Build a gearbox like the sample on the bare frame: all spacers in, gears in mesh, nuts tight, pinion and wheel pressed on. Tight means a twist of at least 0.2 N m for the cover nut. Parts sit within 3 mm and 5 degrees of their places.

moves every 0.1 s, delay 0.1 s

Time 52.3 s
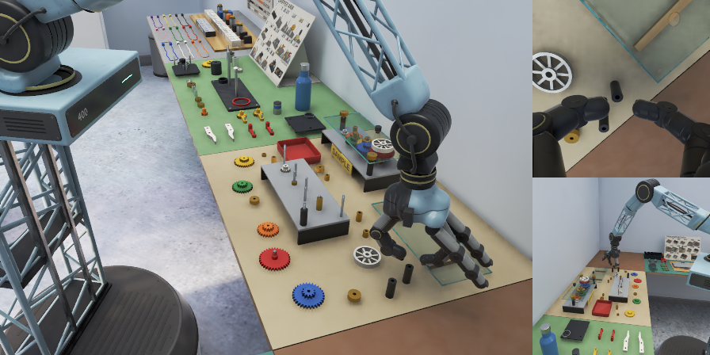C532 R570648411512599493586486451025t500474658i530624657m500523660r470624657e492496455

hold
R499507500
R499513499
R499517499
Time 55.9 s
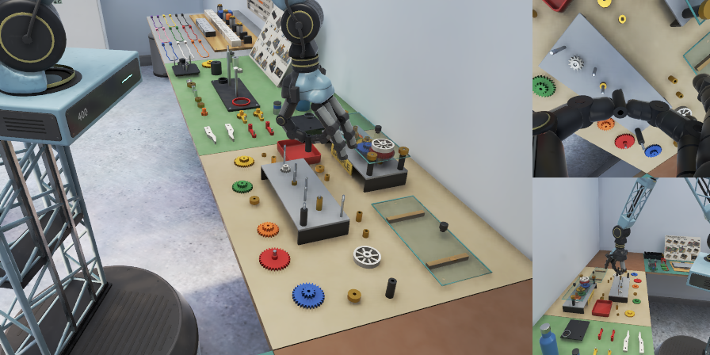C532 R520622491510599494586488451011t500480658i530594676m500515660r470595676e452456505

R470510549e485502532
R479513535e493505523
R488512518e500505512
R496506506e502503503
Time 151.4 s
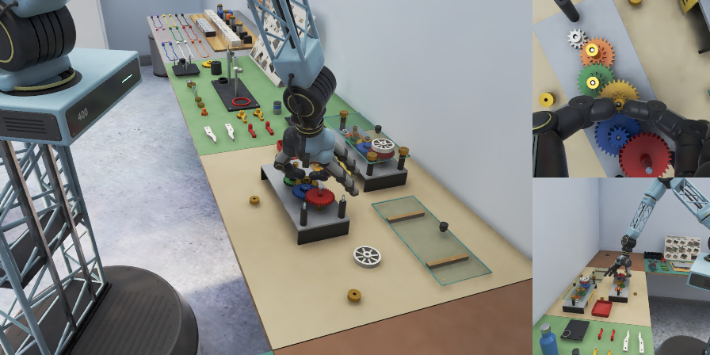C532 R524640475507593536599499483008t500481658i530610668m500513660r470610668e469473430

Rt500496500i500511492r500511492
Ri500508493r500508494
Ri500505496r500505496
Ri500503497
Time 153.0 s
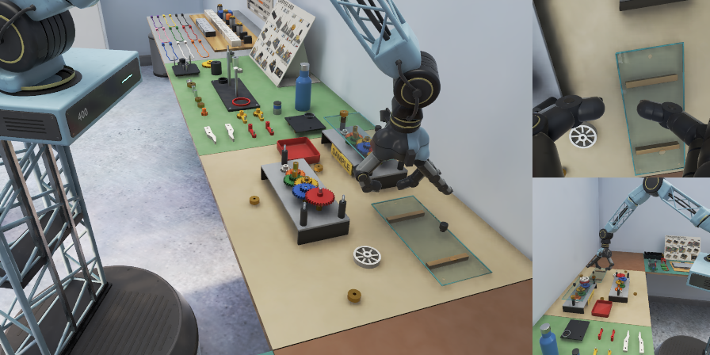C532 R574638456501599514599497515036t500469657i530620661m500528660r470623659e488491448

R557514479491489496500i500503497
R553518481492490496500
R542522484493493496500
R527523490496495497500i500503497
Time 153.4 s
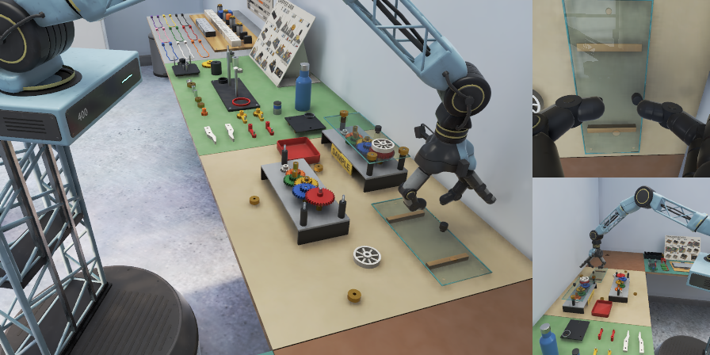C532 R595644448503600504596496529036t500469657i530619662m500528660r470623659e497510451

R512518496
R504509498499499498500i500503497
Ri500503497
R499500501
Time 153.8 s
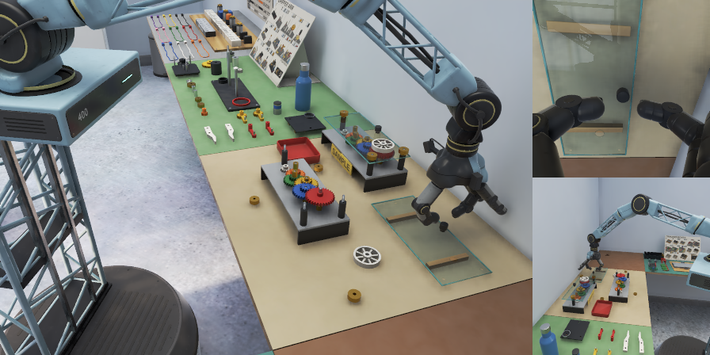C532 R598649447505600502595495531036t500469657i530617664m500528660r470623659e499515452

hold
hold
Ri500506495
R500503500
R501510500
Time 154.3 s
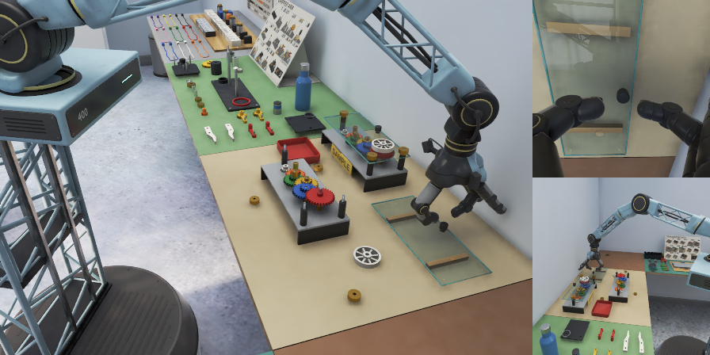C532 R598649447505600502595494531036t500469657i530616664m500528660r470623659e499515452

R501515500i500505496
R500516499i500505496
R500513499t500504500i500506494m500497500r500502498
R499509500t500505500m500495500
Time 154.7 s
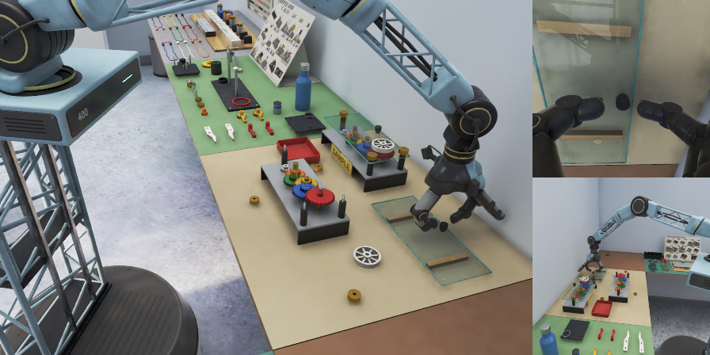C532 R598654446505600502595494531036t500469657i530621660m500528660r470623659e500519451

R500505500m500495500
R500501500t500504500i500504496m500495500
Rm500495500
Rt500503500m500495500
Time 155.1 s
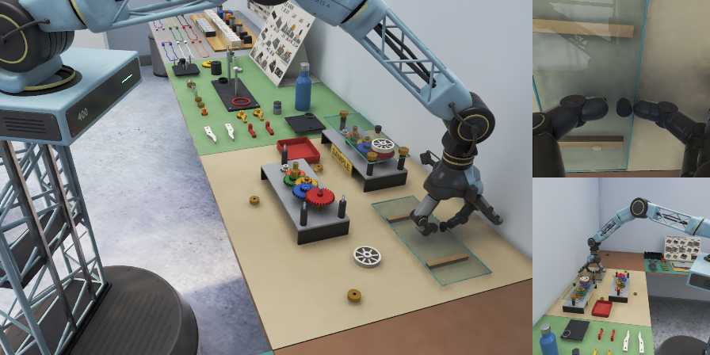C532 R598656446505600502595494531025t500474658i530620661m500523660r470622660e500520451

Rt500503500m500499500
Rt500504500m500501500
Rt500504500
Rt500504500
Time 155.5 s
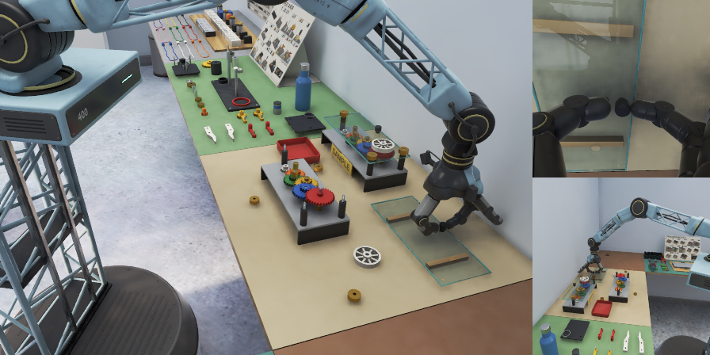C532 R598656446505600502595494531021t500477658i530620661m500521660r470622660e500520451

Rt500504500
Rt500504500
Rt500504500
Rt500499500m500499500
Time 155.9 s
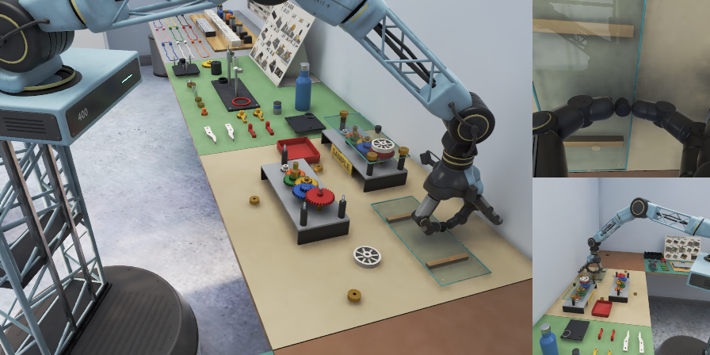C532 R598656446505600502595494531017t500482658i530620661m500522660r470622660e500520451

Rt500502498i500504497m500493497r500501499
Rt500508494i500501499m500483491r500498501
Rt500514491i500496503m500475485r500495504
Rt500515491i500492506m500476486r500493505
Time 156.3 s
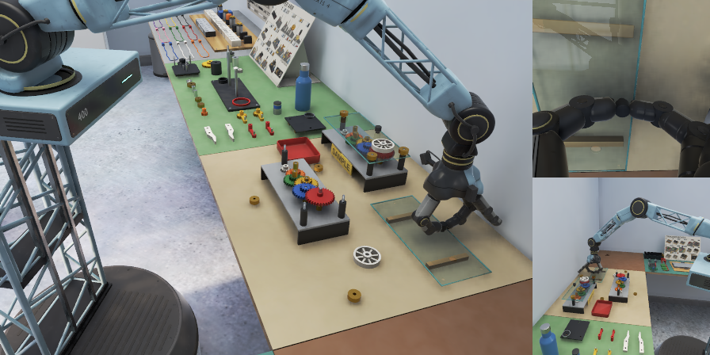C532 R598657446505600502595494531011t500483657i530620661m500517658r470617664e500520451

Rt500515491i500492506m500476486r500494504
Ri500492506r500496503
Ri500492505
Ri500492505r500502499
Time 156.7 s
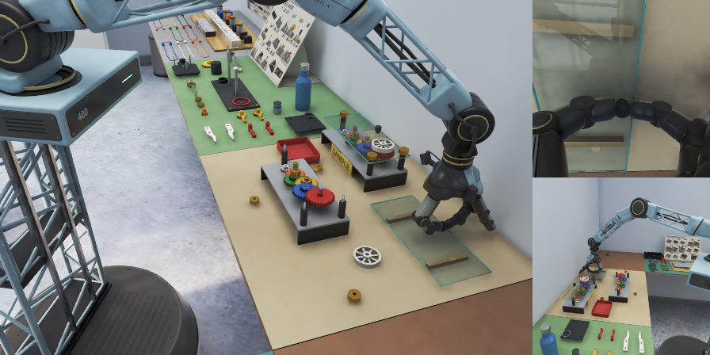C532 R598657446505600502595494531011t500483656i530610669m500517658r470608671e500520451

Ri500492505
Ri500492504
R499499500
hold
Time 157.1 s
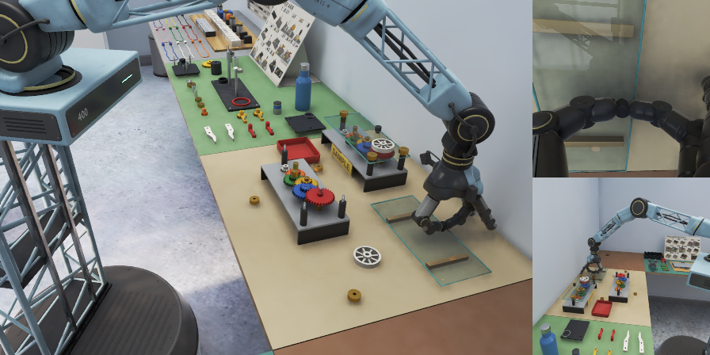C532 R598657446505600502595494531011t500483656i530600674m500517658r470609670e500520451

Ri500495502r500499500
hold
Rr500498501
R500499500r500495503
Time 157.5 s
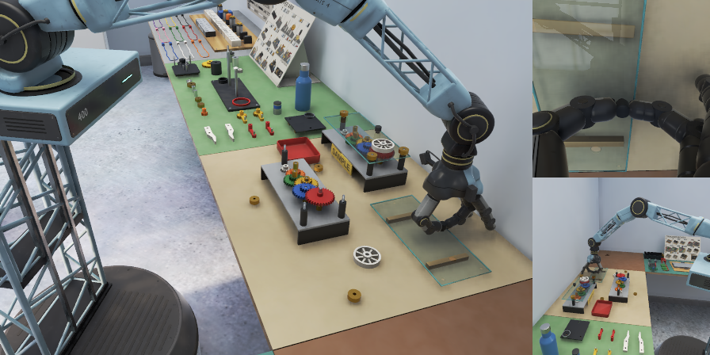C532 R598656446505600502595494531011t500483656i530595676m500517658r470607670e500520451

R500496500r500494504
R500492500
R500487500
R499484500t500515491m500476487r500501499
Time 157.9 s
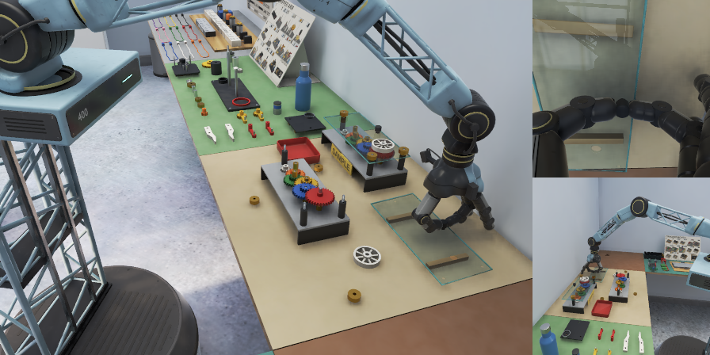C532 R598654446506600502595494531011t500483657i530595676m500517658r470601674e500518451

R499480500
R498477501
R494475503r500498501
R489474505500501501500
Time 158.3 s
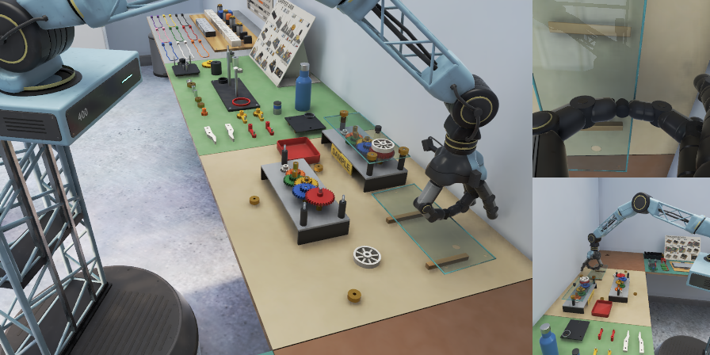C532 R597645447506600502595494531011t500483657i530595676m500517658r470602673e498511452

R484473508
R480473510499500502500
R474475513
R469476515
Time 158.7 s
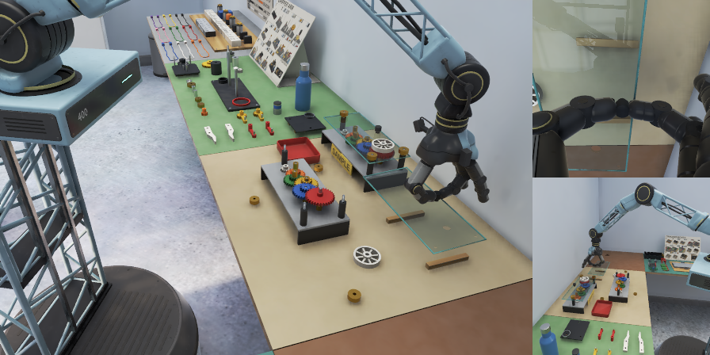C532 R589635451505600501595495531011t500483657i530595676m500517658r470600674e492498454

R464479517
R462481518500500502500
R461484520
R460487520500500502500
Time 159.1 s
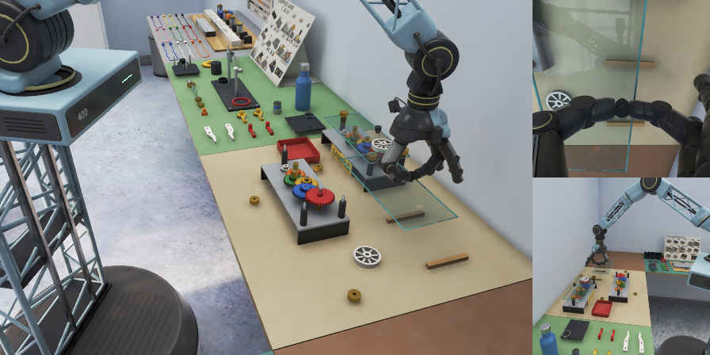C532 R574628458504600501595496531011t500483657i530595676m500517658r470600674e484482458

R459490520500500502500
R459492520
R459495521500500502500
R458496521500500502500
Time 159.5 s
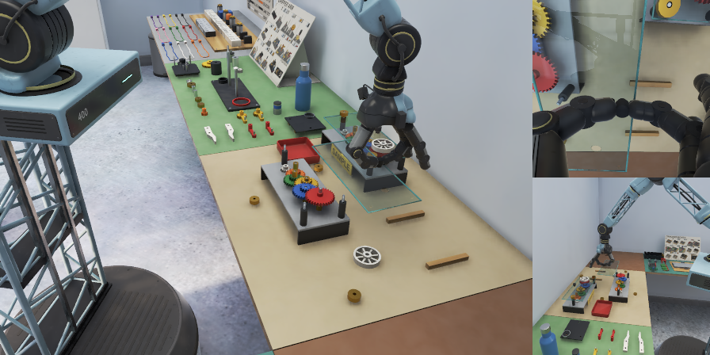C532 R557624466503600501595497531011t500483657i530595676m500517658r470600674e476471463

R458499521500500502500
R458501521500500502500
R458504521
R461507520500500502500
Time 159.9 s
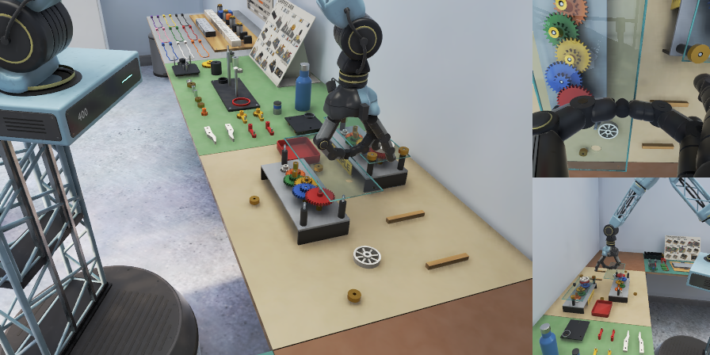C532 R540625475502600501595498531011t500483657i530595676m500517658r470600674e469464468

R469511516
R479513511
R489509505
R496503501
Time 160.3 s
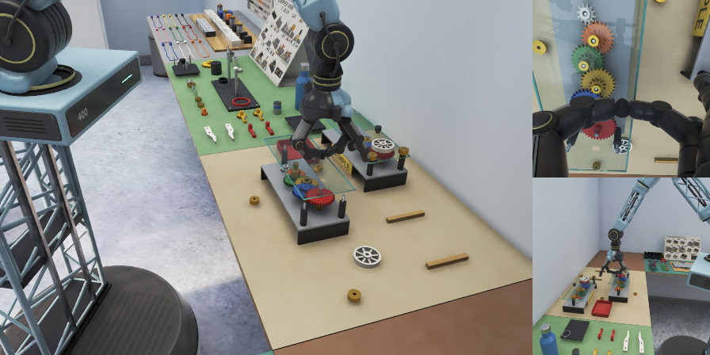C532 R531630480501600500595499531011t500483657i530595676m500517658r470600674e468463471

hold
hold
hold
R499501501
R499502501
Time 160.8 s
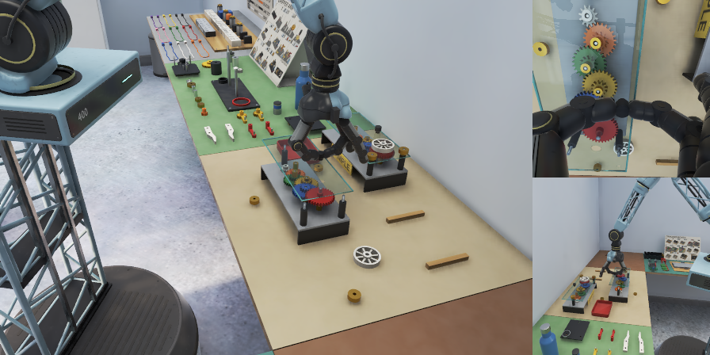C532 R530630480501600501595499531011t500483657i530595676m500517658r470600674e468463471

R499507501
R500510500
R500510500
R500507500
